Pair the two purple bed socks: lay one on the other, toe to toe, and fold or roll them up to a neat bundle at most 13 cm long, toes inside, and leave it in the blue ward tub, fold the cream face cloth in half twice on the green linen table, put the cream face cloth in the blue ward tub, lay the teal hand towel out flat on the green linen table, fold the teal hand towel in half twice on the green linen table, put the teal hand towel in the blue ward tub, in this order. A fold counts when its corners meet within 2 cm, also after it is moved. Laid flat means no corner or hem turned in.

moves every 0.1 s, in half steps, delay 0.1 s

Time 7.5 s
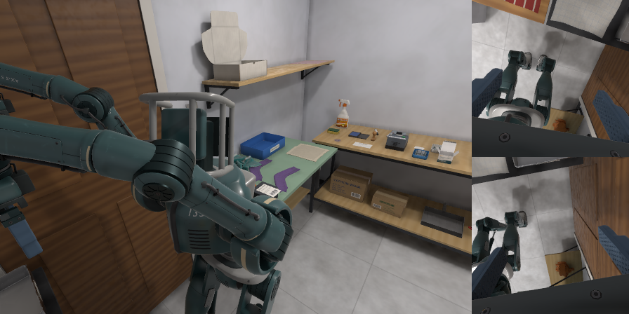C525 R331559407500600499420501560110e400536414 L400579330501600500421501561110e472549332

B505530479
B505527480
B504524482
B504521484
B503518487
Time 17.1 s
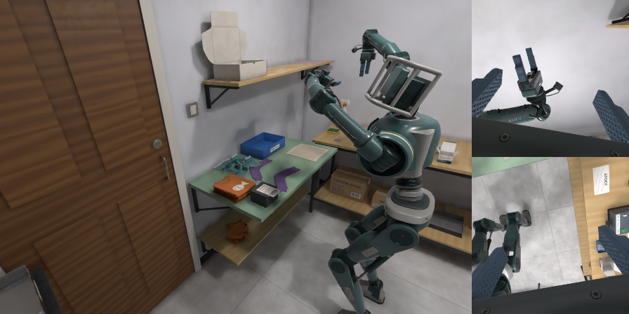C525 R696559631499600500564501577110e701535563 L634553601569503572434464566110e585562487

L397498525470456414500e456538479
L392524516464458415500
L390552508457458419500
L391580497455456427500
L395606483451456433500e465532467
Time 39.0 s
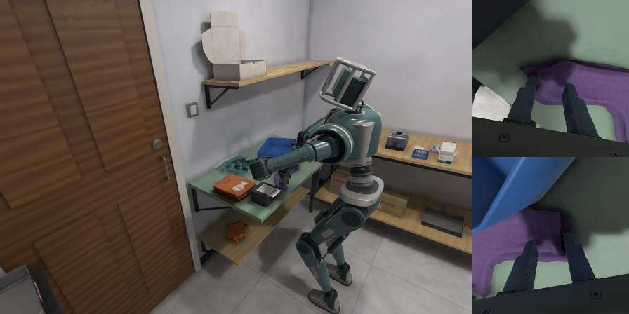C525 R589700603472594482579533551032e668625645 L558699545500596529500471596032e521625467

R528456514513500482500 L505456463480500502500
R529450507515500478500e477464504 L512450464475500500500
R523442492518500470500e450456505 L522442465468498500500
R517440481520500466500 L529440466465498499500
R510462485515500478500 L520462478477500499500e495474540
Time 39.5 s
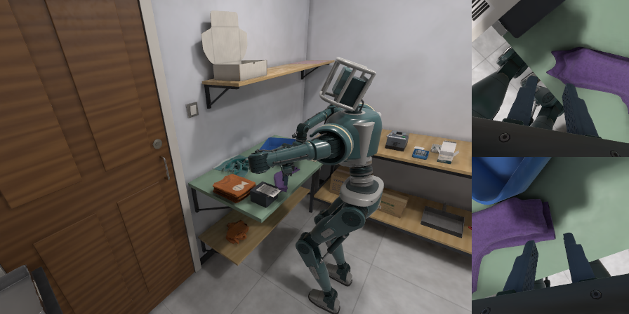C525 R596686604494600495584508554032e664616647 L562686535500600507499493600032e519618470

hold
L501500502498500501500
hold
L500500500
R501494502500496500528
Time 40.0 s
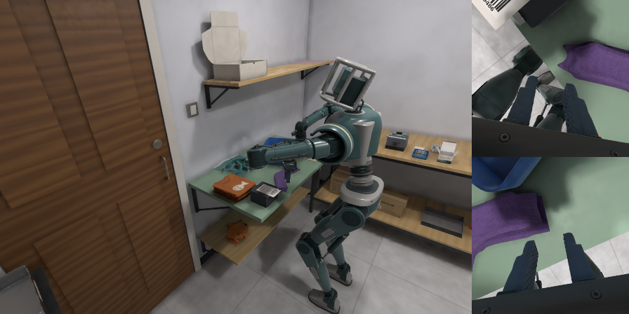C525 R597683603500600500584500555032e657613646 L564683534500600500499500600032e518615475

R507470517500474500500
R511448533500450500500
R508452544502440499500
R502472545502438499500
R497486545500438500500
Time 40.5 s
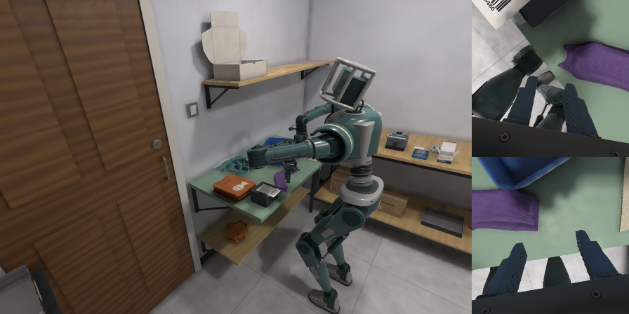C525 R599673610500600501558500582060e663609647 L564682533500600500499500600032e518615475

R494492547500438500500
R492496548502438499500
R494498547503438501500
R494498547503440501500
R494498547502438499500
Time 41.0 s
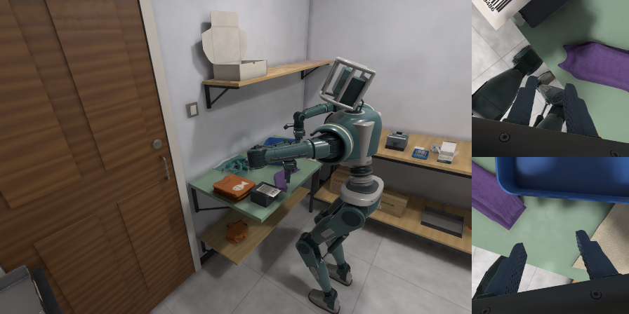C525 R597672623499600501502499600060e668608647 L564683533500600500499500600032e518615475

R493498545502438499500e506492499 Le500500500
R494498547503438501500
R493496550503438501500
R492498548503438501500
R494498547502438499500
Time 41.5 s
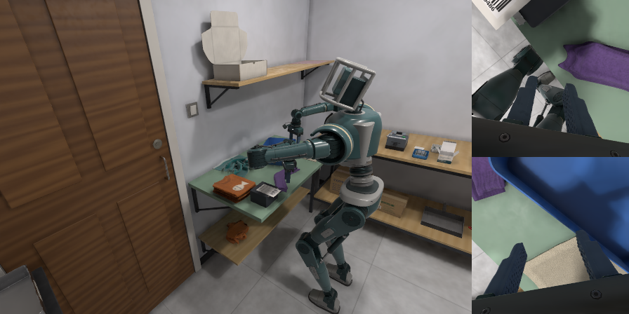C525 R595671637497600501446498584060e670607647 L564682533500600500499500600032e518615475

R494500547503438498500
R493510545504438500500
R494524542503442501500e497506499
R496542530503460501500e494506501
R497554515503478501500e493516499
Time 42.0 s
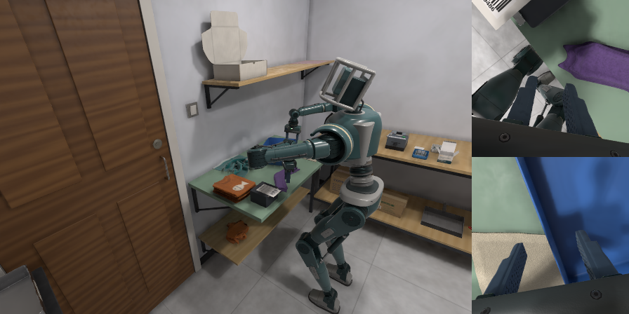C525 R593675649496600501410496543060e670608647 L564682533500600500499500600032e518615475

R498562505
R501562502500498500500
R500562500
R500556500
R502534499
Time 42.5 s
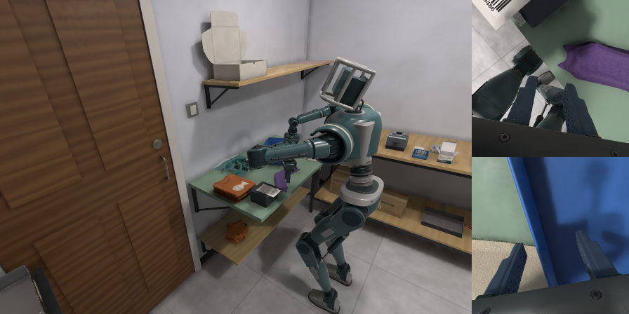C525 R593691650497600501407496538060e667614647 L564683533500600500499500600032e518615475

R500510500
hold
hold
R509500495500500500460
R518500492500500500460
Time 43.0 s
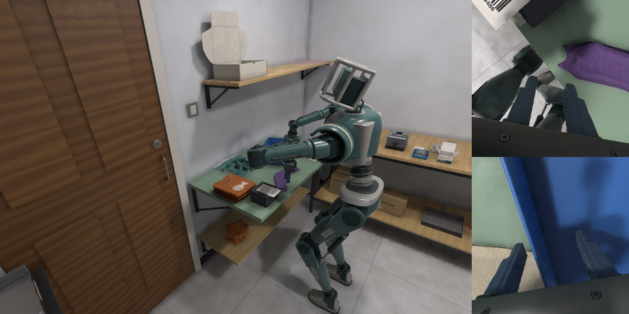C525 R593694650496600502407496538060e666616647 L564683533500600500499500600032e518615475

R515500494500500500460
R503500498500500500460
R500500500500500500460
hold
hold
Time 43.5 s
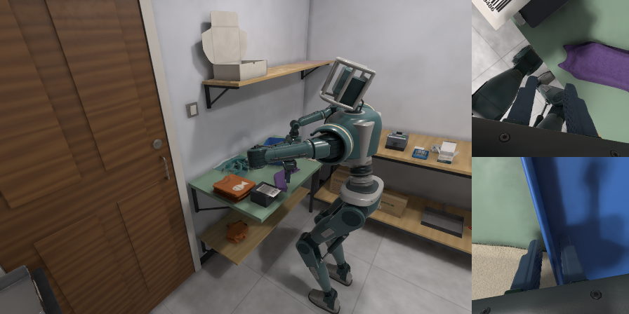C525 R595694649496600502407496538017e669616647 L564683533500600500499500600032e518615475

hold
hold
hold
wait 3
R498496501
hold
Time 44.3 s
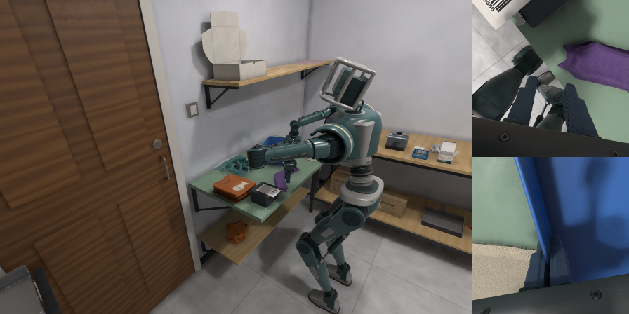C525 R596694649497600501407497538003e669616647 L564682533500600500499500600032e518615475

hold
hold
R501474502502502503500
R500450504501504506500
R491444517502512508500e510476501
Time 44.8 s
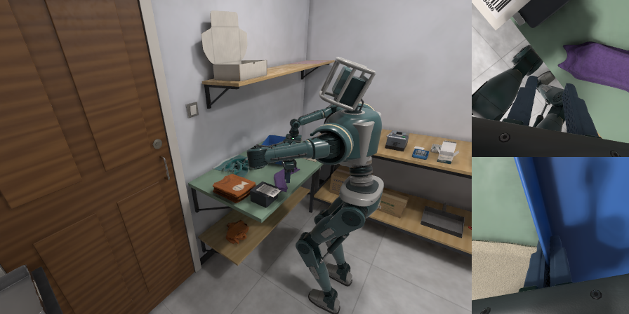C525 R595691649496600502408496539003e669615647 L564683533500600500499500600032e518615475

R480452534504522507500e497476502
R470468549503528505500
R464484554502528503500
R452494554502520503500
R445502549501512502500
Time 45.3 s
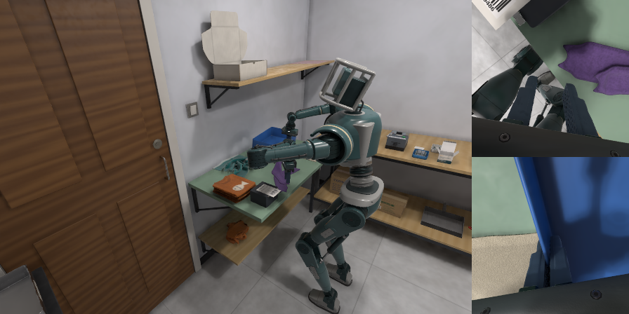C525 R588682660493600504419492558003e666611647 L564682533500600500499500600032e518615475

R440508545501508502500
R441512542503508501500
R445514537503506501500
R453520531
R466526521500502500500
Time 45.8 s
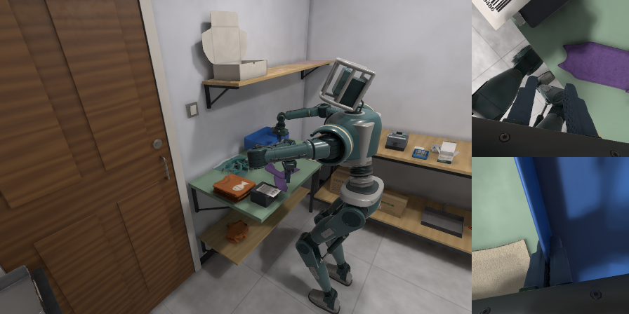C525 R572685672494600504423493564003e646615643 L564683533500600500499500600032e518615475

R479532512
R485532506500500500500
R490530503499500498500
R495518503
R498506501
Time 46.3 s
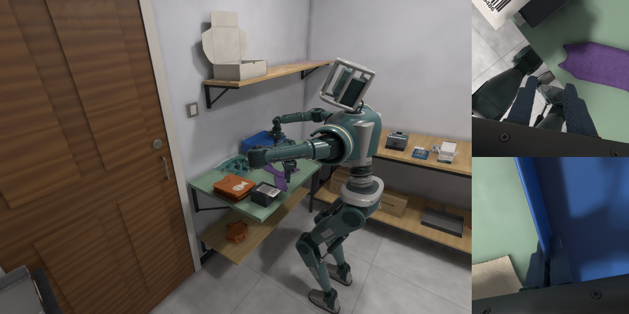C525 R568693674496600502424496564003e634621638 L564683533500600500499500600032e518615475

hold
R500496500504500503500
hold
hold
L510480535500510500540
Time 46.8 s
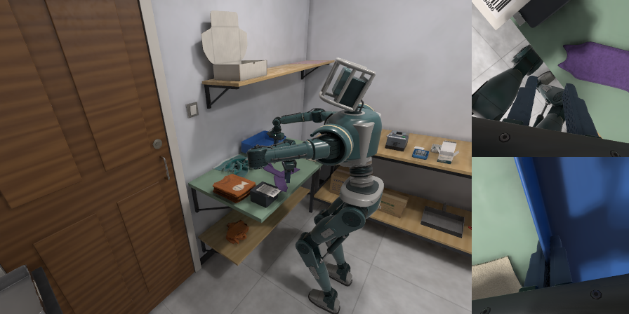C525 R568694674496600503424495564003e635621638 L564683533500600500499500600032e518615475

L522458568500520500540
R499500503 L527450581500522500540
L526452579500522500540e508468589
L526452579500524500540
L526452579500522500540
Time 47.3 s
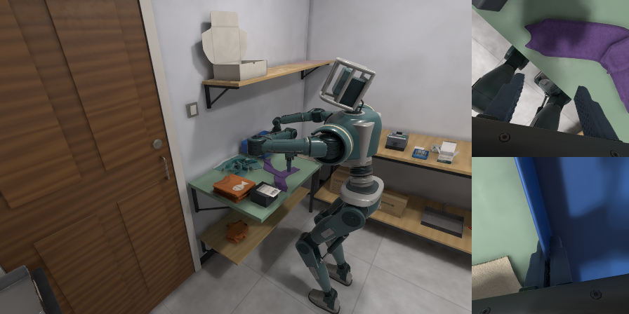C525 R568694674496600503424495564003e635621638 L569671552500600500518501598066e519610494

L524452580502522499540
L523452579502522499500
L525452578500522500500
L526452579500524500500
L526452579502524499500
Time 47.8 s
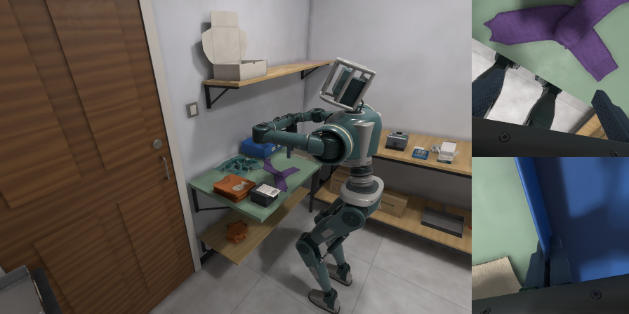C525 R568694674496600503424495564003e634621638 L576658574500600499539501592110e526603515

L524456572502520499500
L514474542500512500500
L505492513
hold
hold
